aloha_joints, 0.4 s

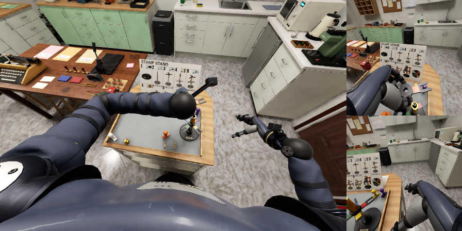R joints -23 37 14 130 50 -53 46, 425 -263 211, 21 63 -75, 95 -31 0, 96, tips 15 -12 123, 21 106 124, 4 106 125, -13 107 122, -28 104 102. L joints 62 17 -75 126 20 -113 128, 461 -23 309, 29 -42 -86, -82 -57 0, 20, tips 15 -22 124, 15 -68 125, 7 -45 63, -11 -43 56, -22 -42 51. Torso joints 879. Base. Head 8 57. Camera 119 9 717, 54 8 -84, 14 -99 0
[1.074, 0.292, -1.315, 2.201, 0.353, -1.971, 2.239, 0.21, 0.015, -0.022, 0.124, 0.015, -0.068, 0.125, 0.007, -0.045, 0.063, -0.011, -0.043, 0.056, -0.022, -0.042, 0.051, -0.401, 0.652, 0.238, 2.272, 0.871, -0.934, 0.800, 1.00, 0.015, -0.012, 0.123, 0.021, 0.106, 0.124, 0.004, 0.106, 0.125, -0.013, 0.107, 0.122, -0.028, 0.104, 0.102, 0.879, 0.000, 0.000, 0.000, 0.139, 0.998]

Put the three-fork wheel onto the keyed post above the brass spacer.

[1.012, 0.196, -1.419, 2.083, 0.242, -1.981, 2.346, 0.05, 0.017, -0.041, 0.119, 0.018, -0.048, 0.119, 0.007, -0.045, 0.063, -0.011, -0.043, 0.055, -0.022, -0.042, 0.051, -0.399, 0.653, 0.238, 2.273, 0.872, -0.936, 0.802, 1.00, 0.015, -0.012, 0.123, 0.021, 0.106, 0.124, 0.004, 0.106, 0.125, -0.013, 0.107, 0.122, -0.028, 0.104, 0.102, 0.878, 0.000, 0.000, 0.000, 0.139, 0.998]
